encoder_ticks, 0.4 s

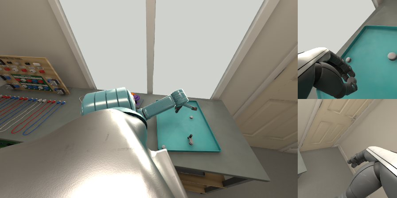R joints 120 26 -61 98 80 -114 66, 459 -111 506, 0 0 -100, 100 0 0, 96, tips 15 -12 123, 21 106 124, 4 106 125. L joints 7 31 8 117 2 -96 53, 424 453 67, 1 0 -100, -58 -81 -1, 12, tips 15 -33 124, 24 -59 126, 6 -61 125. Torso joints 314. Base. Head 71 42. Camera 93 79 577, 24 71 -66, 95 -32 0
3416,2345,1351,3159,2958,755,2803,96,15,-12,123,21,106,124,4,106,125,2125,2402,2135,3381,2073,952,2656,12,15,-33,124,24,-59,126,6,-61,125,314,0,0,2048,2858,2522

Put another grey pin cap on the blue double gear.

3416,2345,1351,3159,2958,755,2803,96,15,-12,123,21,106,124,4,106,125,1926,2437,2408,3484,2229,977,2558,0,17,-48,119,23,-53,123,6,-53,122,314,0,0,2048,2858,2522
